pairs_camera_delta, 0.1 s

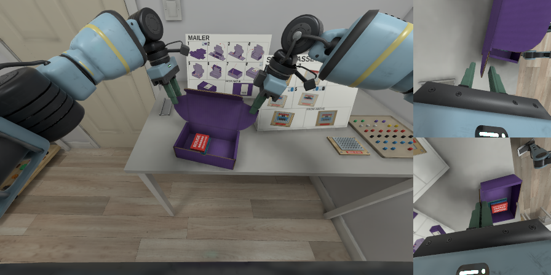R 155 -93 457, -27 63 73, -25 68 -69, 2. L -109 -145 505, 27 72 64, -24 69 -68, 30. Base. Camera 449, 0 -67 -75

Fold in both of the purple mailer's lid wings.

R: position x=-1 y=+3 z=-3 rotation rx=+0.5 ry=+3.7 rz=+3.4 grip=-1 | L: position x=+0 y=+0 z=+0 rotation rx=+0.0 ry=+0.3 rz=+0.4 grip=-9 | base forward=+0 left=+0 turn_left=+0.0
